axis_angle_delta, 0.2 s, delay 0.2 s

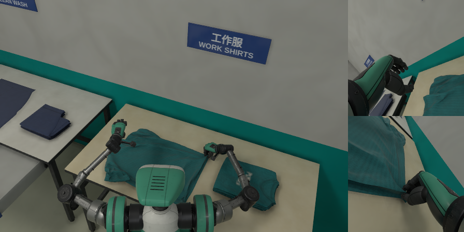R 657 -312 827, 19 6 -98, 72 67 18, 0, tips 14 37 125, 22 52 126, 2 50 127, -13 48 122, -28 49 109. L 624 211 1100, 67 -6 -74, -74 8 -67, 47, tips 15 -16 125, 21 -78 125, 4 -77 125, -13 -79 121, -27 -80 109. Base. Camera -701 -7 2336, 76 -4 -65, -4 -100 2

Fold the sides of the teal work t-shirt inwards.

right position: 0.4 0.2 0.0; rotation: 0.00 0.02 1.00 1.4; thumb: 0.7 4.3 -2.5; index: -0.3 -2.5 -1.3; middle: 0.4 -1.5 -0.8; ring: 0.0 -0.1 0.0; little: 0.0 0.1 0.0
left position: -1.1 0.1 -0.1; rotation: 0.01 0.08 1.00 1.8; gripper: 4.7; thumb: 0.0 0.0 0.0; middle: 0.0 -0.1 0.0; little: 0.0 0.1 0.0
base: 0.5 1.4 -1.4
